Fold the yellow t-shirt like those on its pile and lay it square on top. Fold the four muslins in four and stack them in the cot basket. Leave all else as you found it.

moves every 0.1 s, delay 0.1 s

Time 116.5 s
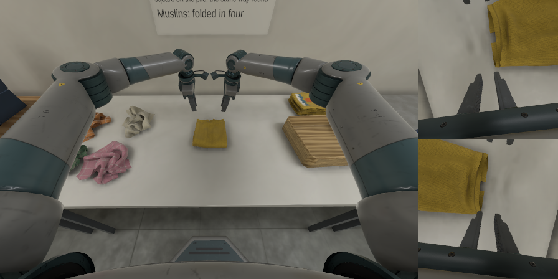C550 R519622416487598517501483599026e584547340 L479622416509598517500517401026e417548341 E500549

R499492480504501498504 L481486482498491500505
R498489472506501498500e520485494 L473480475498487500500e469486490
R496490468507500498500e520485493 L471479472498486499503e467484489
R496491468507500499500e517487494 L471480471497486499500
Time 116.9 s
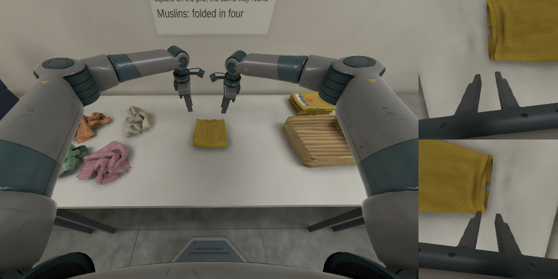C550 R519621411489597521502479598030e589544339 L475619412507598516508516402031e411545339 E500549

R496493468506500499505e515489494 L472482471496486500503
R495493469506501498500 L473484470496486500500
R495495469506501498500 L474484469496486500503
R494496469507500498500 L474485468497486500500
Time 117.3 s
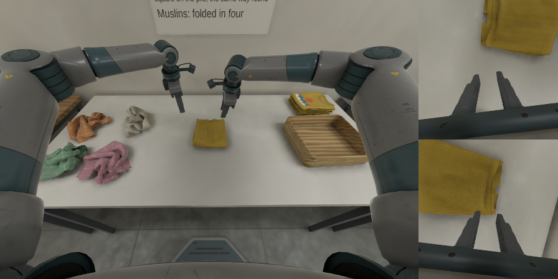C550 R517618399492595530502470595035e595538336 L464612401505599514527513405040e399539334 E500549

R494498469506500498504 L475486468497486500500
R494499469506500498500 L476488467497486500500
R493499469506501498500 L477489466496486500505
R491500469507501498500 L478490466496486500500e477493485
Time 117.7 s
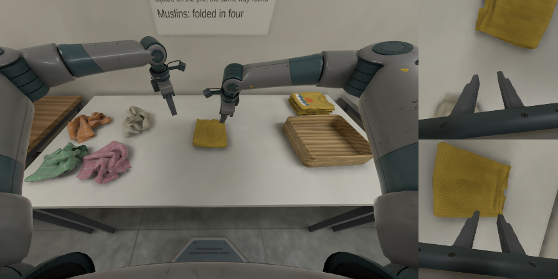C550 R515617389494592538502462592039e597536336 L455608391503599512543510410045e389536329 E500549

R490501469507501498505 L478489465496486500503e479491485
R489502469506500498500 L478490464496486500500e477492483
R489502469506500499500 L479490464497486500503e478494483
R488502469506500499500 L480491463497486500500e478494482
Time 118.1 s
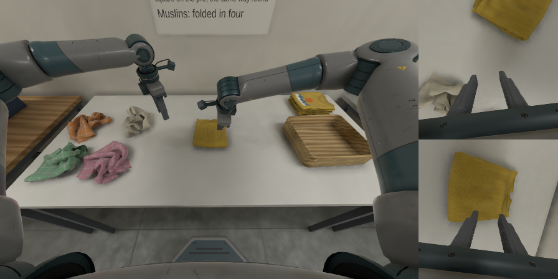C550 R512618380496589545502455589044e596535336 L448605380502600509556507417048e380533323 E500549

R488504469507501498504 L480491462496485500503
R488504470507501498500 L480491461496485500500
R488505471506501498500 L481493461496486500500
R488506474506501498500e477504508 L482494460497486500500
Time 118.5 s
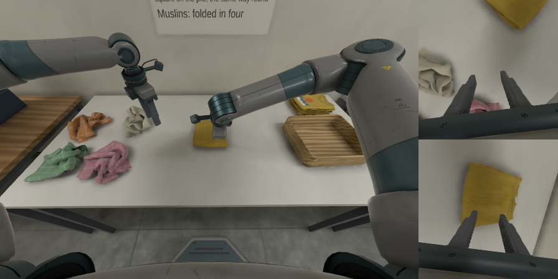C550 R508619369498585553501447585048e590535338 L440602366500600505571503430054e371531316 E500549

R489507476505500498500e475505507 L484494461497487500504
R490509479e478507506 L485495463497487500500
R492511481e484510505 L488496467497489500500
R494512485e488511504 L490497473497491500500
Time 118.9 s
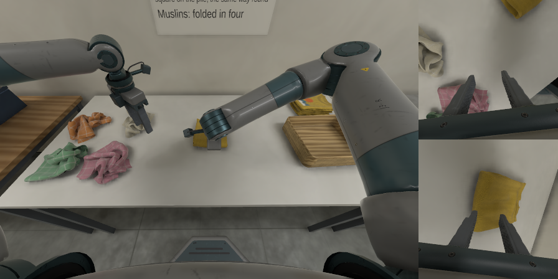C550 R504621362500582557500443582048e582537341 L435600355500600503580502440058e363530308 E500549

R496511489e492510503 L493498478498493500500
R497508492 L495499484498495500500
R498505495 L497499489499497500500
L499498494
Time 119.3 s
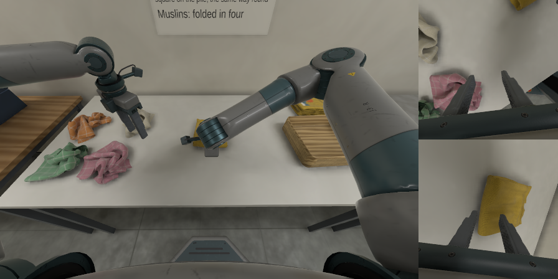C550 R502626358500582557500443582048e578541342 L432600347500600501585500448058e359531303 E500549

hold
R501500499
hold
hold
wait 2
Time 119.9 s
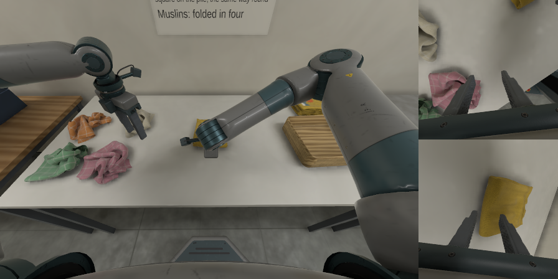C550 R502627357500582557500443582048e577541342 L432600346500600500586500449058e358531302 E500549

L502499499
R502499499
L502500499
hold
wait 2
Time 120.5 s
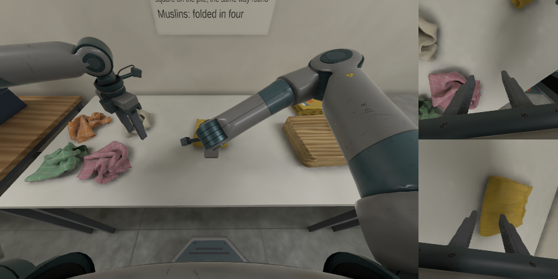C550 R502627357500582557500443582048e578541342 L432600346500600500586500449058e359531303 E500549

R501501499
R501504500
R501509501
R501513503
R501516504
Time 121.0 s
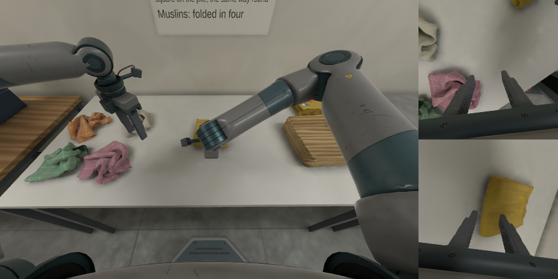C550 R502628358500582557500443582048e578543342 L432600346500600500586500449058e359531303 E500549

R501516505
R500515507
R500514509
R501512511
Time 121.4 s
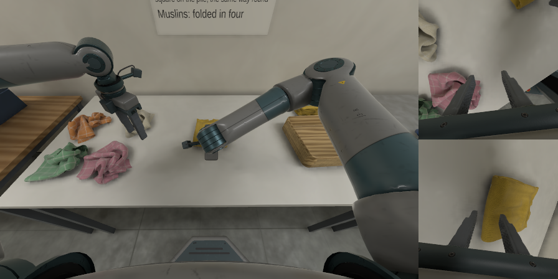C550 R502634360500582557500443582048e578547342 L432600346500600500586500449058e359531303 E500549

R501510513
R502505514
R501502514e503498500
R501500511
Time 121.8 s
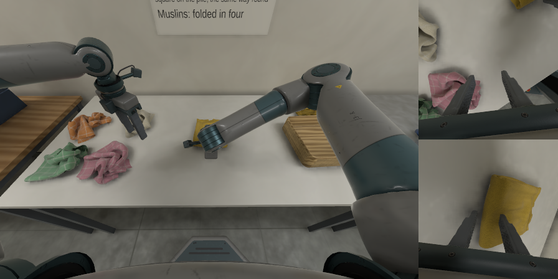C550 R502638364500582557500443582048e578550342 L432600346500600500586500449058e359531303 E500549

R500499508500500501496
R500501502
R501500499500500500495
R501501497
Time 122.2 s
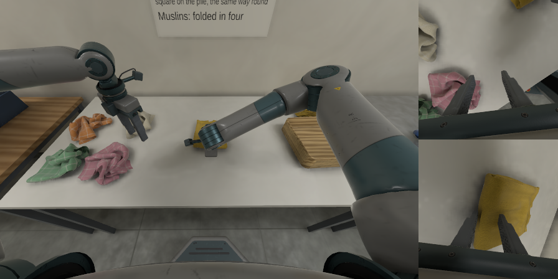C550 R502640368500582557501443582044e579551342 L432602346500600500586500449058e359532303 E500549

R501501496501500500492
R501501496
R501501496500500500495
R501501496
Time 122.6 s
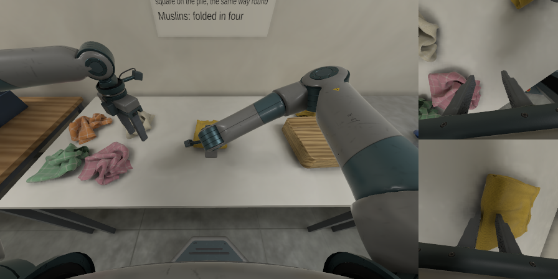C550 R502640367500582557500443582031e578552342 L432602346500600500586500449058e359532303 E500549

R501501496500500500495
R501501496
R501502496500500500494
R501502496
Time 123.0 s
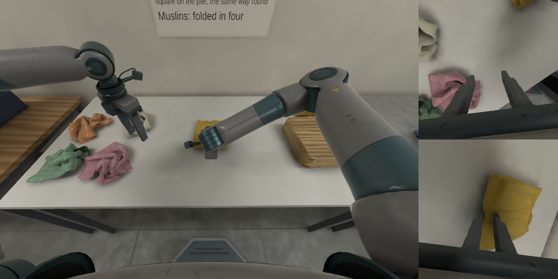C550 R502641366500582557500443582021e578552342 L432602346500600500586500449058e359532303 E500549

R500501496500500500495
R500501496
R501501496500500500496
R501501496
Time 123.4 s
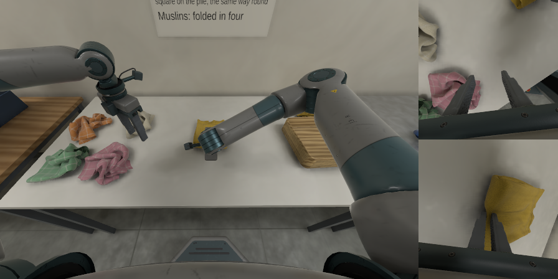C550 R502642365500582557500443582011e578553342 L432602346500600500586500449058e359532303 E500549

R501501497
hold
R501500498
hold
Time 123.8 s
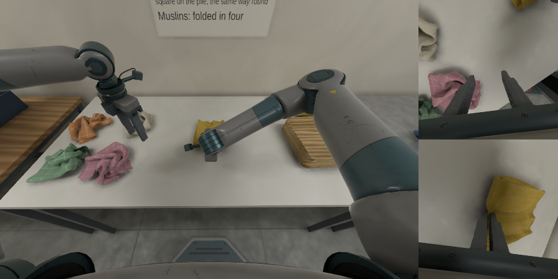C550 R502643364500582557500443582006e578553342 L432602346500600500586500449058e359532303 E500549

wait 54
R501498499
R501496499
R501493499499500501500
R501490500498500501500
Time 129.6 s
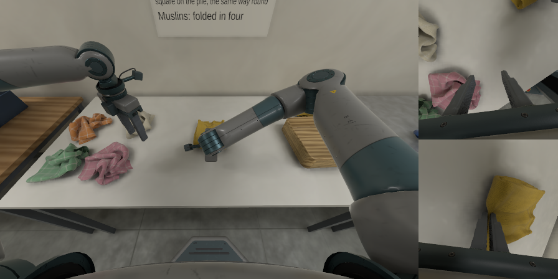C550 R502642364500582557500443582005e578553342 L432602346500600500586500449058e359532303 E500549

R501486501497500500500
R501482502496500500500
R501478503496500500500
R501475504495500500500
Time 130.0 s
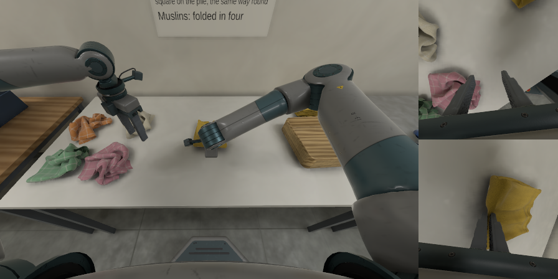C550 R502638364500584554500446584005e579550342 L432602346500600500586500449058e359532303 E500549

R501473505495500500500
R502473506494500500500
R502473507494500500500
R501473509494500500500e506480497
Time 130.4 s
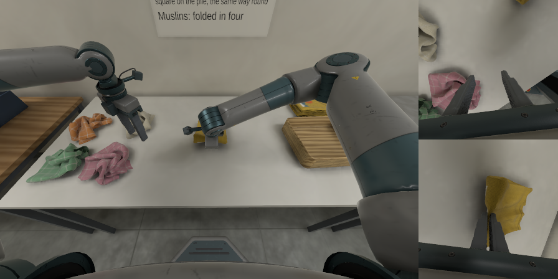C550 R502629366500587549500451587005e582543341 L432602346500600500586500449058e359532303 E500549

R501473510495500500500e503480497
R501473511495500500500e505480496
R501474512495500501500
R501474513494500501500
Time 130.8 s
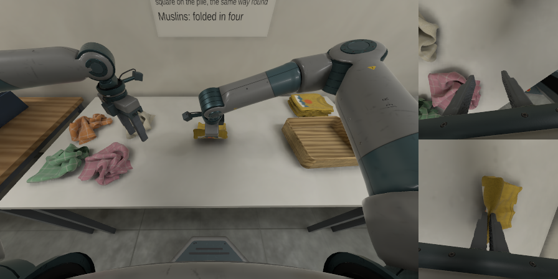C550 R502620370500590543500457590005e584536340 L432602346500600500586500449058e359531303 E500549

R502474513494500500500
R502475513493500500500
R502475514493500500500
R502476514492501500500
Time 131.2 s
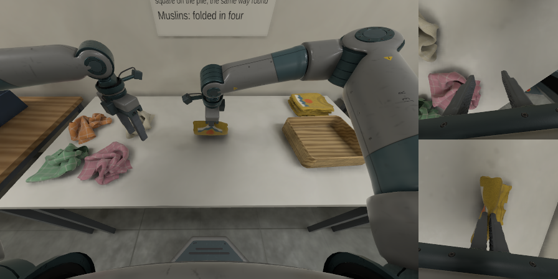C550 R503611375500594535500465594005e585530339 L432601346500600500586500449058e358531303 E500549

R502476515492500500500
R501476515491500500500
R501476516492500500500
R502476516492500500500
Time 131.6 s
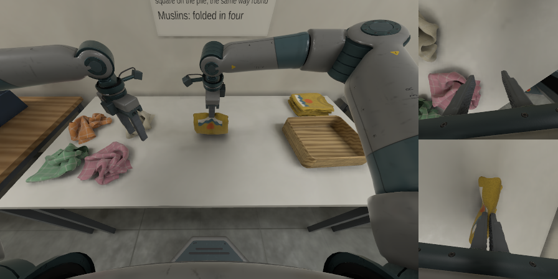C550 R503603380500597525500475597005e584528338 L432601346500600500586500449058e358531303 E500549

R502476515492500500500
R502476514492500500500
R502476513492500500500
R502476512492500500500
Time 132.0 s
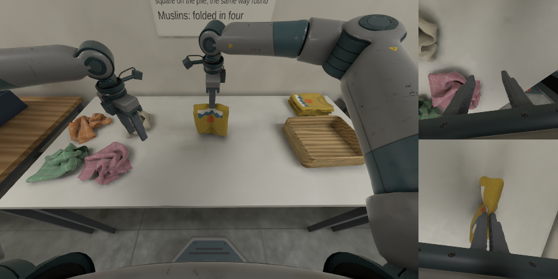C550 R503595386500599516500484599005e581526338 L432601346500600500586500449058e358531303 E500549

R503477511492500500500
R502478510493500500500
R503481509494500500500
R502483507495500500500
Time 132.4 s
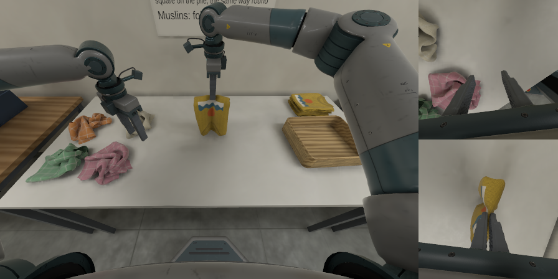C550 R504588390500600506500494600005e576524339 L432601346500600500586500449058e359531302 E500549

R502487505496500500500
R502489504
R502492502498500500500
R502494501
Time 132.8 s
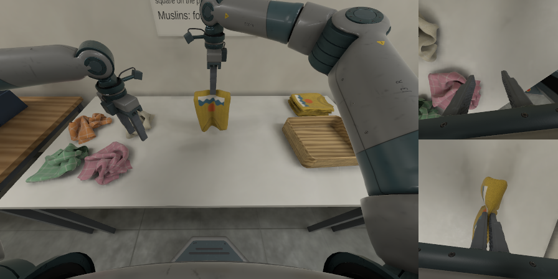C550 R504584392500600501500499600005e572523339 L432601346500600500586500449058e359531302 E500549

hold
hold
hold
hold
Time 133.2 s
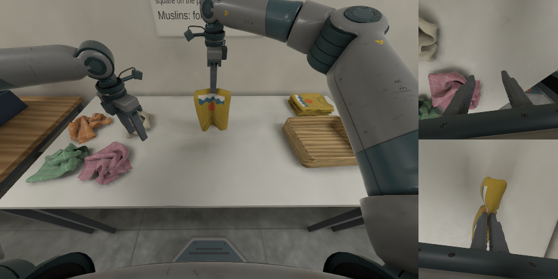C550 R504583393500600500500500600005e571523339 L432601346500600500586500449058e359531302 E500549

hold
hold
hold
hold
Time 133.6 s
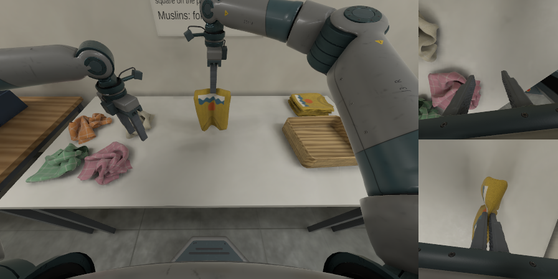C550 R504583393500600500500500600005e571523339 L432601346500600500586500449058e359531302 E500549

hold
hold
hold
hold
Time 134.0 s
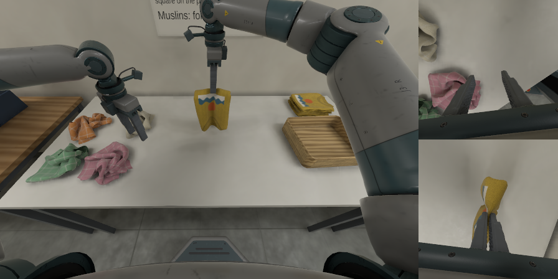C550 R504583393500600500500500600005e571523339 L432601346500600500586500449058e359531302 E500549

hold
hold
B500498501
B501492504
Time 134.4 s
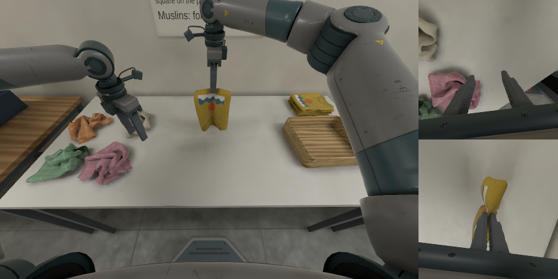C550 R504583393500600500500500600005e571523339 L432601346500600500586500449058e359531302 E500549

L502498499 B503481508
B505470512
B507460515
B508452519
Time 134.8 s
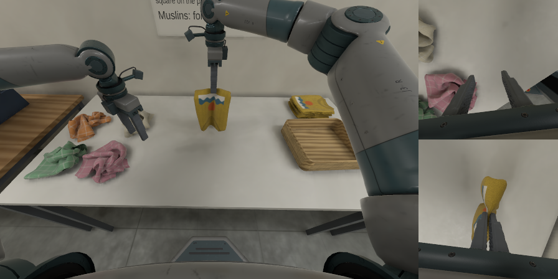C550 R505582393500600500500500600005e571523339 L433601346501600500586500449058e359531304 E500549

B509444522
B510438525
B512434526
B513432527
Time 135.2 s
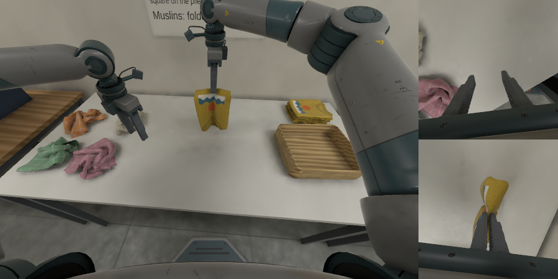C550 R504583393500600500500500600005e571523339 L432601346500600500586500449058e359531303 E500549

B512431527
B512432528
B512434527
R499498498 B511438525
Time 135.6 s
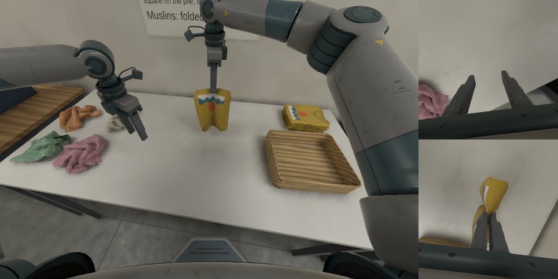C550 R504583393500600500500500600005e568523338 L432601346500600500586500449058e356531304 E500549

B509444522
B508452519
B507461515
B505470512
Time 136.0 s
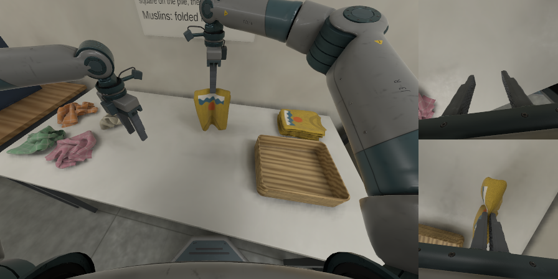C550 R504583393500600500500500600005e568523338 L432601346500600500586500449058e356531303 E500549

B503481508
B501491504
hold
hold
